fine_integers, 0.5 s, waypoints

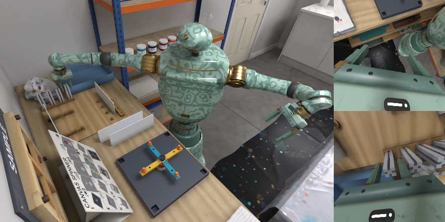R 143 -802 108, -1 -1 -100, 77 -64 0, 44. L 360 411 274, 15 -54 -83, -96 -27 1, 110. Base. Camera 1060 34 934, -72 -12 -68, -21 98 4
14283,-80195,10842,28400,13313,-157,4395,36050,41089,27423,21552,-16259,6541,11000,0,0,0

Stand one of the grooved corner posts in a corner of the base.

14291,-80199,10829,28363,13387,-158,1795,36043,41100,27419,21552,-16259,6544,11000,2,-13,1
